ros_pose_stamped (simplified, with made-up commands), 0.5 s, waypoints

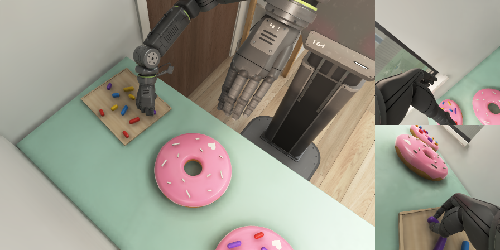R 441 -425 821, 0 0 -100, 82 58 0, 2, tips 13 29 104, 14 50 105, 5 37 60, -8 33 54, -18 33 48. L 515 -90 1325, 0 0 -100, -100 0 0, 81, tips 13 10 103, 18 -89 104, 3 -90 105, -11 -90 102, -24 -88 86. Base. Camera 783 14 1683, -38 -31 -87, -63 77 1
right_pose: {position: {x: 0.4409, y: -0.4251, z: 0.8211}, orientation: {x: -0.460, y: -0.888, z: 0.000, w: 0.000}}
right_gripper: {position: 0.0019}
right_thumb: {thumb_x: 0.0128, thumb_y: 0.0289, thumb_z: 0.1039}
right_index: {index_x: 0.0137, index_y: 0.0498, index_z: 0.1051}
right_middle: {middle_x: 0.0053, middle_y: 0.0370, middle_z: 0.0599}
right_ring: {ring_x: -0.0084, ring_y: 0.0335, ring_z: 0.0537}
right_little: {little_x: -0.0177, little_y: 0.0331, little_z: 0.0484}
left_pose: {position: {x: 0.5152, y: -0.0898, z: 1.3246}, orientation: {x: 0.707, y: -0.707, z: -0.001, w: 0.000}}
left_gripper: {position: 0.0806}
left_thumb: {thumb_x: 0.0126, thumb_y: 0.0103, thumb_z: 0.1033}
left_index: {index_x: 0.0177, index_y: -0.0890, index_z: 0.1043}
left_middle: {middle_x: 0.0033, middle_y: -0.0895, middle_z: 0.1052}
left_ring: {ring_x: -0.0105, ring_y: -0.0901, ring_z: 0.1021}
left_little: {little_x: -0.0237, little_y: -0.0879, little_z: 0.0857}
base: {forward: 0.0000, left: 0.0000, turn_left: 0.000}

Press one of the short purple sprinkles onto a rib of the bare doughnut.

right_pose: {position: {x: 0.4471, y: -0.4064, z: 0.8778}, orientation: {x: -0.439, y: -0.899, z: -0.001, w: 0.001}}
right_gripper: {position: 0.0005}
right_thumb: {thumb_x: 0.0137, thumb_y: 0.0397, thumb_z: 0.1005}
right_index: {index_x: 0.0151, index_y: 0.0396, index_z: 0.1015}
right_middle: {middle_x: 0.0053, middle_y: 0.0371, middle_z: 0.0556}
right_ring: {ring_x: -0.0083, ring_y: 0.0334, ring_z: 0.0501}
right_little: {little_x: -0.0174, little_y: 0.0331, little_z: 0.0455}
left_pose: {position: {x: 0.5153, y: -0.0898, z: 1.3246}, orientation: {x: 0.707, y: -0.707, z: -0.002, w: 0.001}}
base: {forward: -0.0002, left: -0.0002, turn_left: 0.000}
